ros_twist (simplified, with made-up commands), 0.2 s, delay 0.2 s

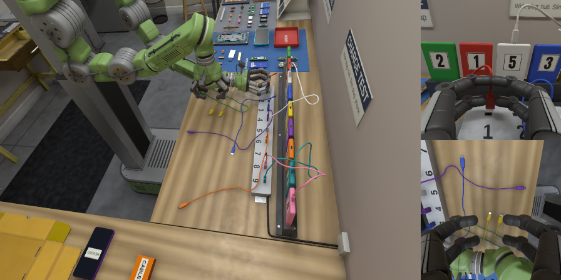R 518 -189 156, 0 1 -100, -100 0 0, 36, tips 19 -26 130, 18 26 131, -18 26 131, -18 -26 131. L 728 -24 87, 100 -1 -6, -1 -100 0, 0, tips 18 6 129, 18 -6 129, -18 -14 130, -18 13 129. Base. Camera 708 -840 756, -21 59 -78, 98 17 -14

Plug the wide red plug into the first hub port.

right_twist: {linear: {x: 0.000, y: 0.000, z: 0.000}, angular: {x: 0.00, y: 0.00, z: 0.00}}
right_gripper: {position: 0.036}
right_thumb: {thumb_x: 0.000, thumb_y: 0.000, thumb_z: 0.000}
right_index: {index_x: 0.000, index_y: 0.000, index_z: 0.000}
right_middle: {middle_x: 0.000, middle_y: 0.000, middle_z: 0.000}
right_ring: {ring_x: 0.000, ring_y: 0.000, ring_z: 0.000}
left_twist: {linear: {x: 0.000, y: 0.000, z: 0.000}, angular: {x: 0.00, y: 0.00, z: 0.00}}
left_gripper: {position: 0.000}
left_thumb: {thumb_x: 0.000, thumb_y: 0.000, thumb_z: 0.000}
left_index: {index_x: 0.000, index_y: 0.000, index_z: 0.000}
left_middle: {middle_x: 0.000, middle_y: 0.000, middle_z: 0.000}
left_ring: {ring_x: 0.000, ring_y: 0.000, ring_z: 0.000}
cmd_vel: {linear: {x: 0.000, y: 0.000}, angular: {z: 0.00}}
